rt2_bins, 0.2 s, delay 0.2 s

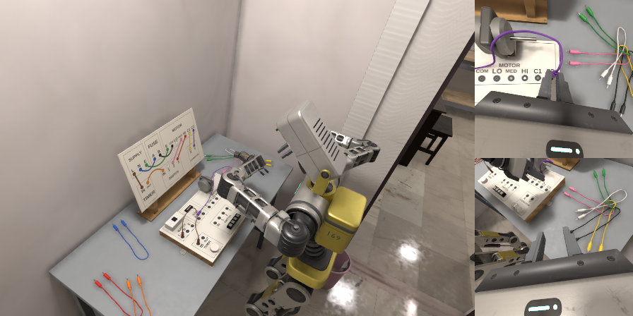R 307 -400 1018, 49 58 -66, 76 -65 0, 36. L 466 -173 944, 60 -13 -79, -21 -98 0, 10. Base. Camera 10 828 1960, 32 -71 -63, -86 -49 12

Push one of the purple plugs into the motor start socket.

0 128 128 128 128 128 128 172 128 128 124 128 128 128 255 128 128 128
